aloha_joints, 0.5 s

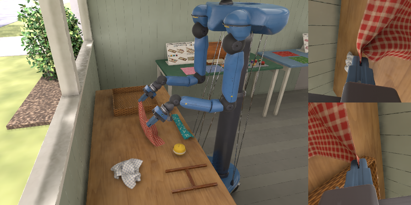R joints -8 -10 112 -7 -53 -81, 536 -176 184, 75 0 -66, 66 0 75, 2. L joints -13 -10 111 -12 -54 -74, 535 148 184, 75 0 -66, -66 0 -75, 2. Torso joints 803. Base. Camera 730 1223 929, -18 -86 -48, -98 22 -2
[-0.230, -0.166, 1.940, -0.212, -0.946, -1.295, 0.02, -0.136, -0.179, 1.952, -0.126, -0.929, -1.405, 0.02, 0.803, 0.000, 0.000, 0.000]

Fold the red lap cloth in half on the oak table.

[-0.193, -0.031, 1.725, -0.175, -0.904, -1.328, 0.05, -0.118, -0.042, 1.735, -0.110, -0.890, -1.421, 0.04, 0.803, 0.000, 0.000, 0.000]
